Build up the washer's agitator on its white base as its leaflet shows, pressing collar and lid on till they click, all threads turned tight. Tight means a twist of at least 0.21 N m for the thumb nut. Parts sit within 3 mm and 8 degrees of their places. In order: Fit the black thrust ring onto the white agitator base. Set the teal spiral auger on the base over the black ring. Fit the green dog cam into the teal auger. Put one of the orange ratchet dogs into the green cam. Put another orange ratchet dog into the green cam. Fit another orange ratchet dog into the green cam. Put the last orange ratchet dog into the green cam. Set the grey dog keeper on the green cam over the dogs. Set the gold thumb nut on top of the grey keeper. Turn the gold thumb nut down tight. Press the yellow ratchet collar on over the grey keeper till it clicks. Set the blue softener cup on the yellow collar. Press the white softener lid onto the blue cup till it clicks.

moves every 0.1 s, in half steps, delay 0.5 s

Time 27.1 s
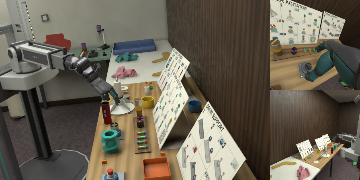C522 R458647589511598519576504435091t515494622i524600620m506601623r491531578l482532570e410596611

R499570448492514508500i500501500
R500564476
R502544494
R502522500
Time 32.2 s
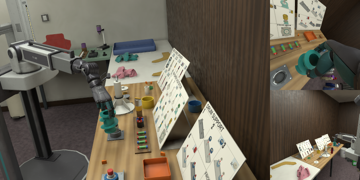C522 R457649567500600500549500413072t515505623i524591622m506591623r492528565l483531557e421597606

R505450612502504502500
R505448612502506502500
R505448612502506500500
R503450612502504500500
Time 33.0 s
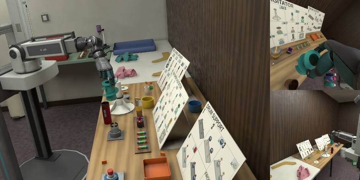C522 R458627615500600500542500409072t515505623i524591622m506591623r492529565l483531557e420579648

R505462602
R503484580502502500500
R503514542502502500500
R502526514
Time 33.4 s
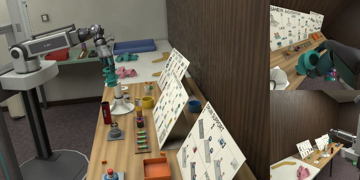C522 R458616639500600500538500408072t515505623i524591622m506591623r492529565l483531557e420570668

hold
R502504498
R502500498
hold
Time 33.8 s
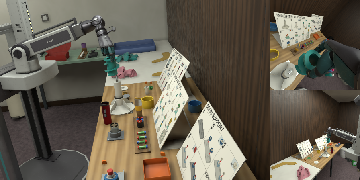C522 R458608660500600500536499407072t515505623i524591622m506591623r492529565l483531557e421564685

hold
hold
R500500496
R500500494
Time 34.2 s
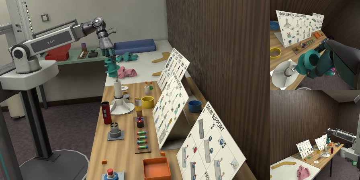C522 R459612662500600500535500406072t515505623i524591622m506591623r492529565l483531557e421567687

hold
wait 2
R506502520
R515506540
R517518546
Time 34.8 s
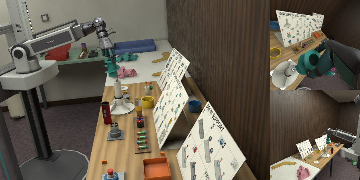C522 R459612662500600500535500406072t515505623i524591622m506591623r492529565l483531557e421567687

R514530538
R508542520
R504548504
R500540498
R500530498
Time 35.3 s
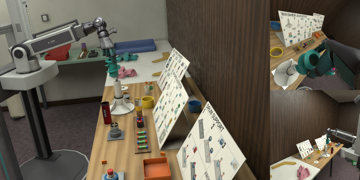C522 R460612666500600500535500406072t515505623i524591622m506591623r492529565l483531557e423567690

R500522498
R500522496
R502530496
R502540496
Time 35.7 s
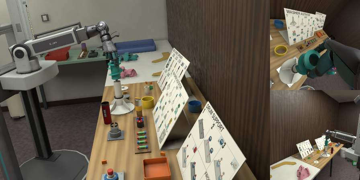C522 R462621672500600500535500406072t515505623i524591622m506591623r492529565l483531557e424574694

R500552498
R500558498
R500562498
R500560498
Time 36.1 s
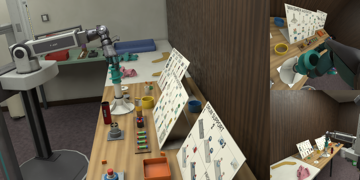C522 R462626672500600500535500406072t515505623i524591622m506591623r492529565l483531557e424579694

R500550498
R500536498
R500524498
R500518498
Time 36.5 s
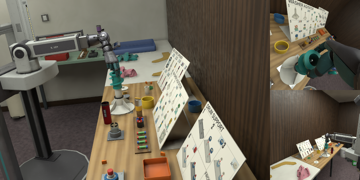C522 R462637672500600500535500406072t515505623i524591622m506591623r492529565l483531557e424587694

R502510498
hold
hold
R502500498
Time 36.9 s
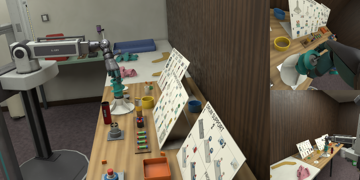C522 R462648672500600500535500406072t515505623i524591622m506591623r492529565l483531557e424596694

hold
hold
hold
hold
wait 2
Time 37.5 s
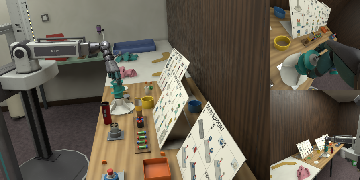C522 R462650672500600500535500406072t515505623i524591622m506591623r492529565l483531557e424598694

hold
Rt501528496i499487501m500485499
Rt500508500i500496501m500496500r500500499
Rt500499500i500501500m500501500r500499500
Rr499500500
Rr500500499
Rt501500500i500501500m500501500r500501499
Rt500498500i500503499m500503500
Rt500494500i500506499m500508500r500500503l500500502
Rt500492500i500507498m500510500r499501507l499500509
Rm500507500r499501505l499500506
R500496498i500502500m500502500r500501503l500501509
R500478496t500500499m500498500r500501503l500501506
R502460500500498500500i500498501m500499500r500502506l500501507
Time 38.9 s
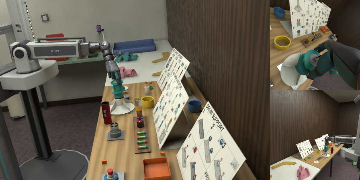C522 R462650672500600500535500406079t515501622i524594622m506594623r492529565l483531557e424598694

R510450510500492500500t500504500i500495501m500496500
R524454524500482502500t500506500m500496500
R547488549500464502500t500506500m500496500
R565522573500448500500t500505500m500496500
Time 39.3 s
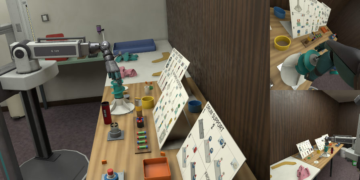C522 R462650672500600500535500406093t515493622i524601620m506603623r492530571l482531564e424598695

R575540585500442498500i500497501m500495500
R579542589502438498500i499496501m501500500
R577544591502436500500i500498501m500498500
R575542593502436498500m500498500
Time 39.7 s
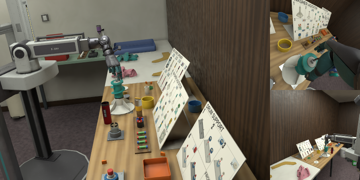C522 R464641674500600500541500409086t515497622i524596621m506599623r492532578l482532570e425590696

R571544595502434498500
R567546597502430498500
R561550597502428498500
R557550601504426498500
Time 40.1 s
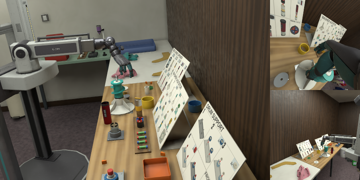C522 R479647692499600500574500432078t515502622i524593622m506595623r492532578l482532570e432595704

R551550603504426498500
R545552603504424498500
R541554599502426498500
R537560592502432500500
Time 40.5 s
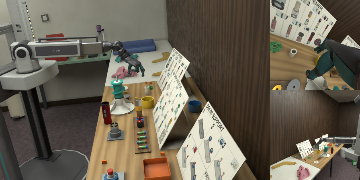C522 R494656712499600499597501475076t515502622i524593622m506593623r492532578l482532570e442603711

R529574568504448500500
R517584542504466500500
R508572518
R502552504502496500500
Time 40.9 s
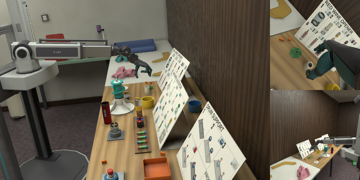C522 R504667735499600499596501529076t515502622i524593622m506593623r492532578l482532570e455612718

R500526498
hold
R500500498
hold
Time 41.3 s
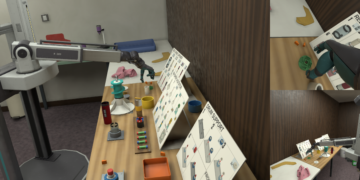C522 R511682750500600499578501563076t515502622i524593622m506593623r492532578l482532570e468625724

R500502498
R500514494
R500526492500502500500
R500530494
R500524496
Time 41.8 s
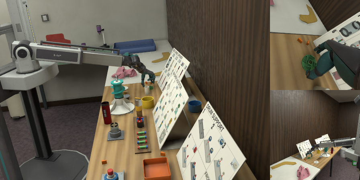C522 R511689751500600500577500564076t515502622i524593622m506593623r492532578l482532570e469631724

R502512498
hold
hold
Rt500503500i500496501m500497500
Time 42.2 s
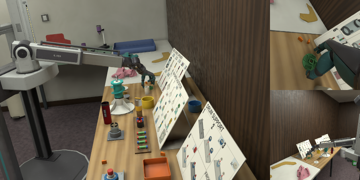C522 R511691750500600500577500564076t515502622i524593622m506593623r492532578l482532570e469634724

Rt500505500i500495501m500495500
Ri500495501
Rt500503500i500496500m500495500
Rt500503500m500495500
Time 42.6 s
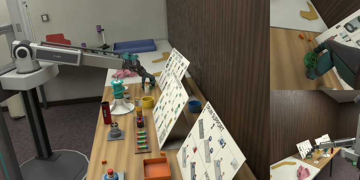C522 R511695750500600500577500563076t515502622i524593622m506593623r492532578l482532570e469637724

Ri500497500m500495500
Rt500503500i500495500m500495500
Rt500503500i500494500m500498500
Rt499499500m500501500
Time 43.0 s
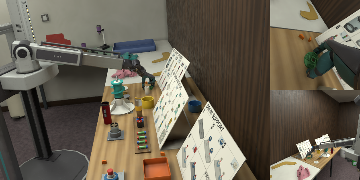C522 R511695750500600500577500563067t515506622i524588623m506589623r492532578l482532570e469637724

Rt500503500i499500500m500498500
Rt500509499i499498500m500495499r500499497l501500498
Rr500499496l502499496
R500500498t501509499i500495500m500494499r500499496
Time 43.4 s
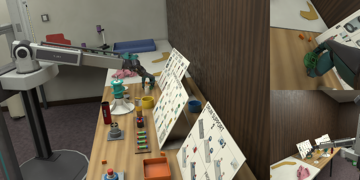C522 R511695750500600500577500563060t516508622i524583623m506584623r492532578l482532570e469637724

Ri500494500r500499496l502499496
Rr500499496l501500496
Rt500508499r500499496l501500497
Rt500509499i499494500m500493499r500499496l501500497
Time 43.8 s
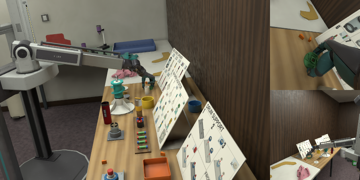C522 R511695750500600500577500563058t515510622i524583623m506583623r492531577l482532569e469637724

R500484498r500499496l501500497
R500460498
R492440486500510500500r500499496l501500497
R480430466500524500500
R465426444502542500500i500494500r500500496l500500498
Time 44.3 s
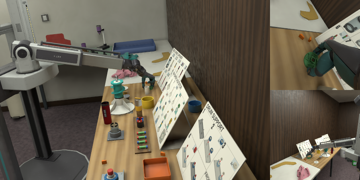C522 R511695750500600500577500563058t516511622i524583623m506583623r492530572l483531563e469637724

R453430427502556500500
R447432417500564500500
R445432413498566500500r499500497l501501499
R445432411498566502500
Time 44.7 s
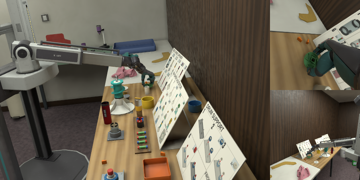C522 R510688749500600500579500561057t515511622i524583623m506583623r492529568l483530560e468630723

R445432411498568502500
R447432411498568500500
R445432411498568500500
R445432409498570502500
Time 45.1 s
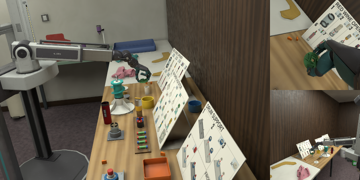C522 R501673735500600501596500528057t515511622i524583623m506583623r492529565l483530557e452617717

R445430409498570502500
R447432411498568502500
R445432411498568502500
R445432409498568502500
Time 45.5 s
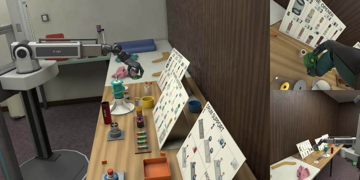C522 R489658716500600501598500480057t515511622i524583623m506583623r492529563l483531556e437604713

R447432409500568502500
R447432409500568502500
R447436413498568504500
R455466425498558504500
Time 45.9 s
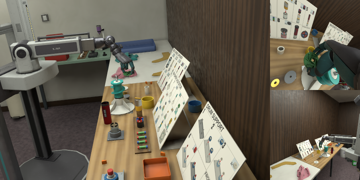C522 R478643698501600501576500435057t515511622i524583623m506583623r492529563l483531556e429592708

R465510440498544502500
R479540460500528502500
R492546480500514502500
R500534494
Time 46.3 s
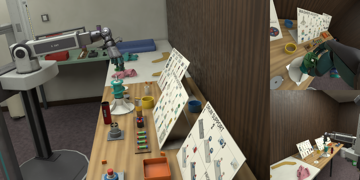C522 R466629679501600502536501407057t515511622i524583623m506583623r492529563l483531556e427580700

hold
hold
R502500500
R510502512500498502500
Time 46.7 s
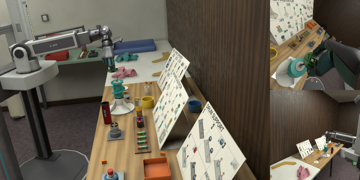C522 R458628667501600501503501400057t515511622i524583623m506583623r492529563l483531556e428580693

R518504522
R518510522
R514520514
R508534506
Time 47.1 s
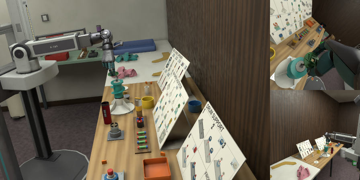C522 R458632666500600501501501400057t515511622i524583623m506583623r492529563l483531556e429583692

R502542500
R500538498
R500528498
R500520498
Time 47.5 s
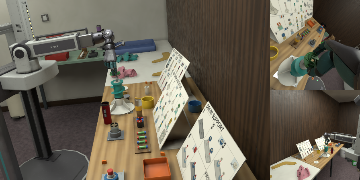C522 R461633670500600500502500400057t515511622i524583623m506583623r492529563l483531556e432584696

R502516498
R502516498
R500516498
R500510498
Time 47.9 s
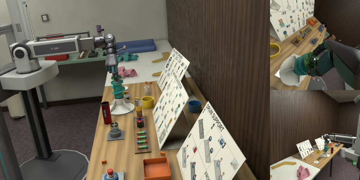C522 R461641671500600500502500400057t515511622i524583623m506583623r492529563l483531556e433590697

hold
R502504498502500502500
hold
hold
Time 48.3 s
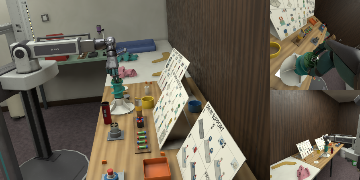C522 R461645671500600500502500400057t515511622i524583623m506583623r492529563l483531556e433594697

R502500498
hold
hold
hold
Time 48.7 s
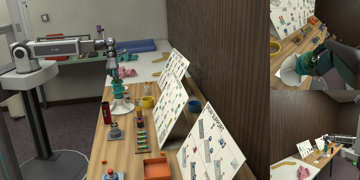C522 R461646671499600501502501400057t515511622i524583623m506583623r492529563l483531556e433594696

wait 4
Rt501509499m500494500l500500501
Rt500504500i500497500m500497500r500500499
Rt500499500i500501500m500500499r501500500l501500500
Rm500501500r501500500l501500500
Ri500501500m500501500r499500500
Rt500499500i500501500m500501500r499500500
Rt500498500i500502500m500502500
Rt500494500i500506500m500505500r500500501l500500502
Rt500492500i500509499m500509500r500500503l500499505
Rt500495500i500506499m500507500r499501509l500500509
Rr499501507l500501510
hold
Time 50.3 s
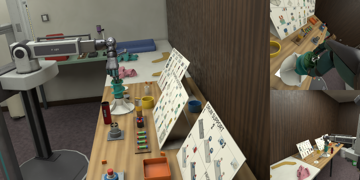C522 R462646671499600501502501400061t515509622i524584623m506585623r492529564l483531556e433594696

Rr500501503l500501505
Rr500501503
Rr500501503
Rr500501502l500501502
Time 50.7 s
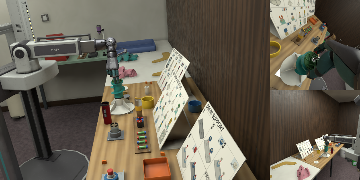C522 R462646671499600501502501400076t515502622i524593622m506592623r492529568l482530561e433594696

Rl500501502
R500490498
R500474498
R500456498
R500440496
R500440496
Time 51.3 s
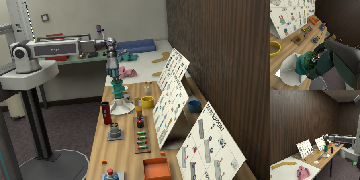C522 R462646671499600501502501400077t515502622i524593622m506593623r491531577l482532569e433594696

R500452498
R500472498
hold
hold
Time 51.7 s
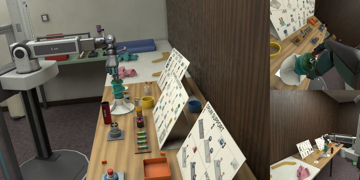C522 R462641671499600501502501400076t515502622i524593622m506593623r491531578l481532570e433590696

R502500498
Ri499501500m500499500
Rt500497500i497504499m499486498
Rt500493500i494507498m498465489
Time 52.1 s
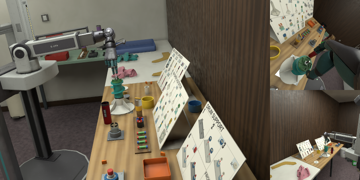C522 R461631671499600501502501400077t515502622i524593622m506593623r491531578l481532570e433582696

Rt500490500i493509497m499454475
Rt500491500m501460468
hold
hold
Rm501497495
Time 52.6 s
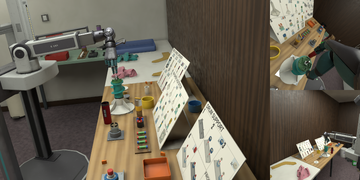C522 R461630671499600501502501400075t515500622i522595621m506585622r491531578l481532570e433581696

hold
R502488500500498500500t500504500i499497501
R506470506500494500500t500507500i499494502
R514478522500482500500t500510499i499491502
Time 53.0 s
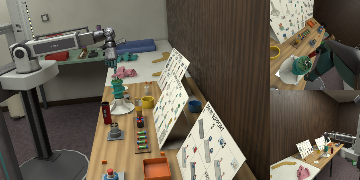C522 R461630671499600501502501400066t515490622i516603619m506538590r491531578l481532570e433581696

R527506544500466502500t500510499i500490502
R539532564498452502500t500510500i500491502
R549546579498442502500t500510500i500495501
R553552587500438502500t500510500i500495501
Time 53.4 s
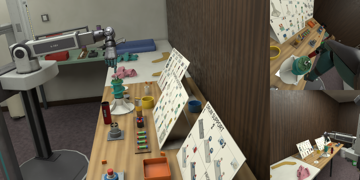C522 R462629672499600501503501400062t515492623i516602619m506536587r491531578l481532570e433581697

R553554589500436502500t500508500i500493501
R553554589500434502500t500506500i500490501
R553554591500432500500t500505500i500489500
R553554591500432500500t500504500i500490500
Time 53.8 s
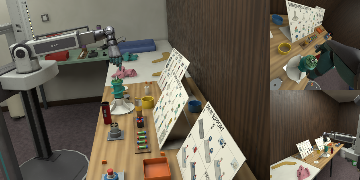C522 R468631683497600499530500405044t515505622i515590622m506536587r491531578l481532570e433581703

R553554591500434500500t500505500i500493500
R553554591500434500500t500506500
R553554591500434500500t500497500i500497500
R553554591500432498500t500503499i500492499m500499498r500499498l501500499
